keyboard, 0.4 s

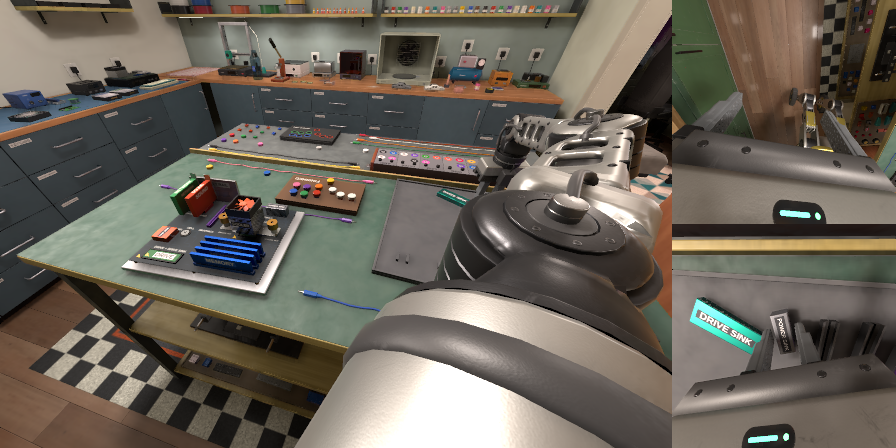R 435 403 602, 1 99 14, 100 0 -3, 31. L -500 120 -204, 0 100 0, 57 0 82, 110. Base. Head -55 40. Camera 437, 0 64 77, 100 0 0

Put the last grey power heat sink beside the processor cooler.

R> x31
